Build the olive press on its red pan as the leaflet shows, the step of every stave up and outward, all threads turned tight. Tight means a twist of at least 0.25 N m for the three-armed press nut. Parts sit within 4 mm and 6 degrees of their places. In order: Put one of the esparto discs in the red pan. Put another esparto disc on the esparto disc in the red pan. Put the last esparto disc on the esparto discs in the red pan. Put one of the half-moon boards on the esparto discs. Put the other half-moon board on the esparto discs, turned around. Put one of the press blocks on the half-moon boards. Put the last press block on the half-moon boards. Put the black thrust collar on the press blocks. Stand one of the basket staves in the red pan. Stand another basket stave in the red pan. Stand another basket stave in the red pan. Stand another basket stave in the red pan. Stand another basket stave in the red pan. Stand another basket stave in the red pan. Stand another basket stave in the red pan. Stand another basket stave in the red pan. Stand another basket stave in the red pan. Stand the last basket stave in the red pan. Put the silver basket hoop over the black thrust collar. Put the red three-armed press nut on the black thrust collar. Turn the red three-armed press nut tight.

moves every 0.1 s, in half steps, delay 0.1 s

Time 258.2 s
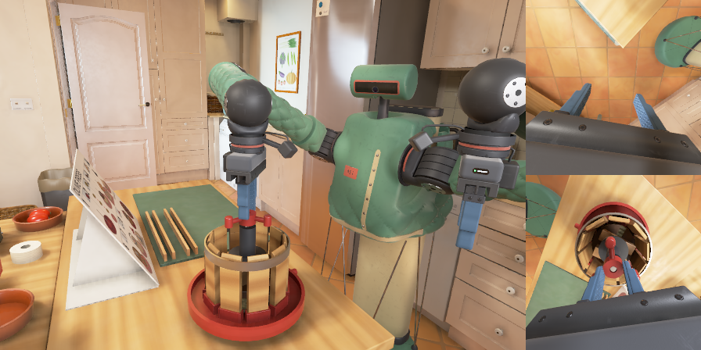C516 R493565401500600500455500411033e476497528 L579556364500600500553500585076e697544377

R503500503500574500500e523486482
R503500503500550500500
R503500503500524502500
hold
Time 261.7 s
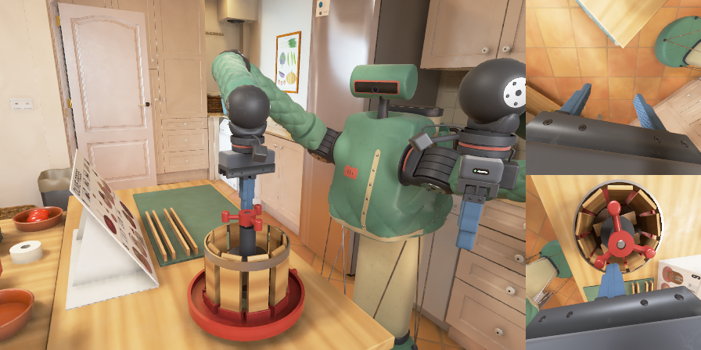C516 R496567412499600500414499449000e478488535 L579556364500600500553500585076e697544377

R548500427e544526409
R512500413e539544404
R473498414500500498500e528558411
R433496444e508556438
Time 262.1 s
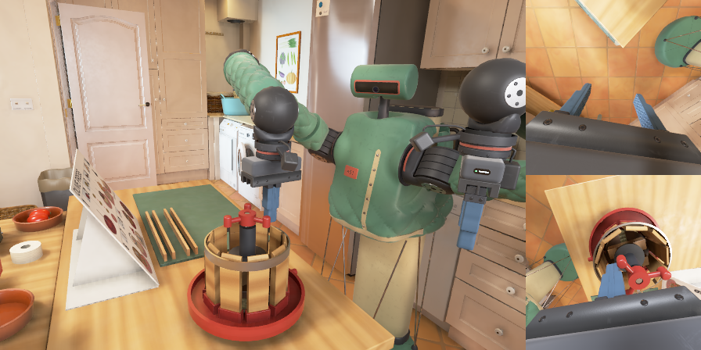C516 R503568396499600501414500449000e486493519 L579557364500600500553500585076e697544377

R409496479 L497494507500500500500
R407496524
R424496561 L501494506
R463496587e464490556
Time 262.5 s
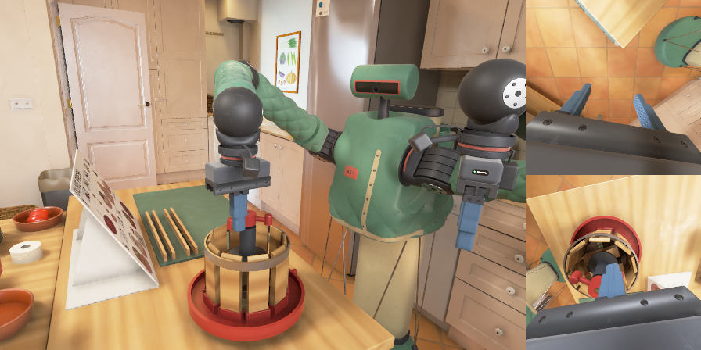C516 R485568394500600500414501449000e480497523 L579556364500600500553500585076e697543377

R503496598e472474564
R546496582
R576496554
R593500513
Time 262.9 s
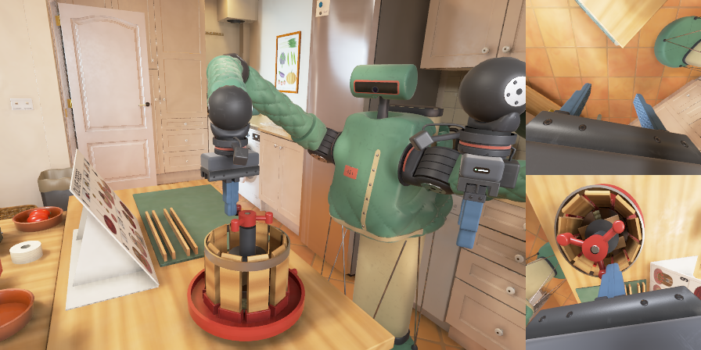C516 R489568411500600499414499449000e476489537 L580556364500600500553500585076e698544377

R590498472
R565500435e547518413
R531498413
R482498414
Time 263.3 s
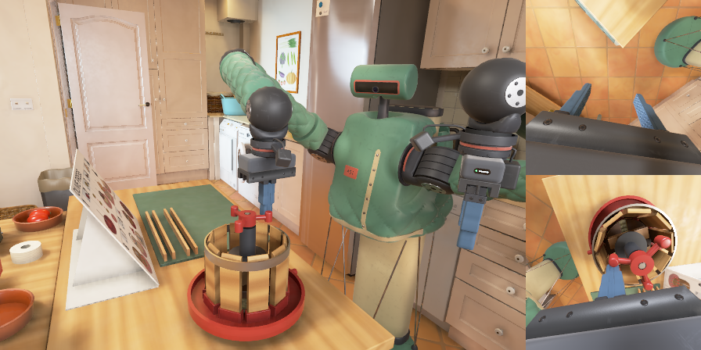C516 R504568403500600500414500449000e485490524 L579556364500600500553500585076e697544377

R443498431
R415498469
R407496508e481534490
R419496550e468510528
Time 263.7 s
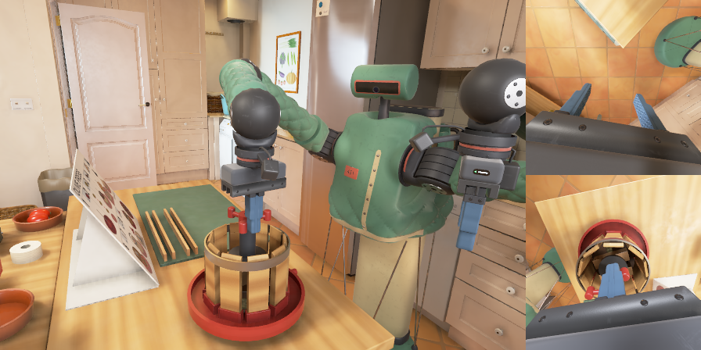C516 R491569390500600501414501449000e483498519 L579556364500600500553500585076e697543377

R447496580
R490496595
R530496594
R567496566e502474526
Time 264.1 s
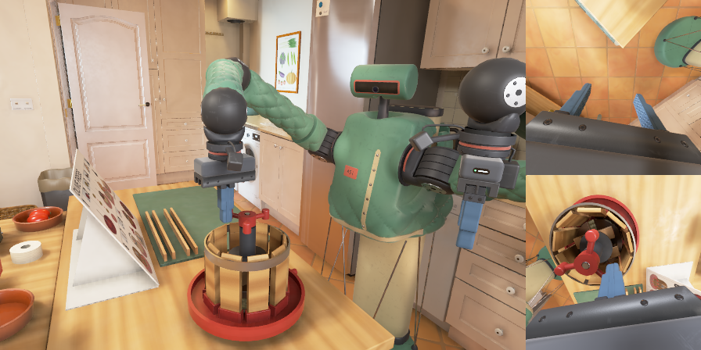C516 R484569407500600499414500449000e475492536 L579556364500600500553500585076e698543377

R588496526
R594498482
R575500445
R538500419 L499498502
